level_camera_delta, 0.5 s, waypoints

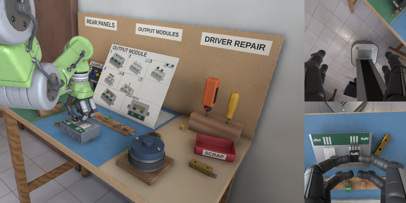R -233 384 716, 0 100 0, -81 0 59, 14, tips 18 -16 131, 18 14 131, -18 11 130, -18 -11 130. L -607 203 621, 0 100 0, 100 0 4, 126, tips 18 74 147, 18 -74 147, -18 -74 147, -18 74 147. Base. Camera 1227, 3 38 93, 100 -9 0

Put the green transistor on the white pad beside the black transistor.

R500500500500500500510t500496500i500506500m500508501r500492501 L500500500500500500500 B500500500
